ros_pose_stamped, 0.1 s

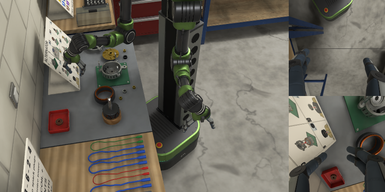R 480 -216 158, 0 1 -100, -65 76 1, 47, tips 0 -33 145, 12 32 146, -12 32 147. L 198 481 100, 0 0 -100, -81 59 0, 126, tips 0 75 145, 12 -74 147, -12 -74 147. Base. Camera 976 1045 1439, -40 -51 -76, -77 64 -3
right_pose: {position: {x: 0.4798, y: -0.2165, z: 0.1583}, orientation: {x: -0.347, y: 0.938, z: 0.005, w: 0.002}}
right_gripper: {position: 0.0474}
right_thumb: {thumb_x: 0.0000, thumb_y: -0.0329, thumb_z: 0.1454}
right_index: {index_x: 0.0115, index_y: 0.0317, index_z: 0.1462}
right_middle: {middle_x: -0.0115, middle_y: 0.0315, middle_z: 0.1467}
left_pose: {position: {x: 0.1983, y: 0.4808, z: 0.1002}, orientation: {x: -0.453, y: 0.891, z: -0.001, w: 0.000}}
left_gripper: {position: 0.1261}
left_thumb: {thumb_x: 0.0000, thumb_y: 0.0752, thumb_z: 0.1454}
left_index: {index_x: 0.0115, index_y: -0.0741, index_z: 0.1465}
left_middle: {middle_x: -0.0115, middle_y: -0.0741, middle_z: 0.1465}
base: {forward: 0.0000, left: 0.0000, turn_left: 0.000}

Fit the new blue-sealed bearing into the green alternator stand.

right_pose: {position: {x: 0.4341, y: -0.2636, z: 0.1753}, orientation: {x: -0.322, y: 0.947, z: 0.006, w: -0.003}}
right_gripper: {position: 0.0475}
right_thumb: {thumb_x: 0.0000, thumb_y: -0.0326, thumb_z: 0.1454}
right_index: {index_x: 0.0115, index_y: 0.0313, index_z: 0.1461}
right_middle: {middle_x: -0.0115, middle_y: 0.0312, middle_z: 0.1470}
left_pose: {position: {x: 0.1983, y: 0.4810, z: 0.1002}, orientation: {x: -0.453, y: 0.891, z: -0.001, w: 0.000}}
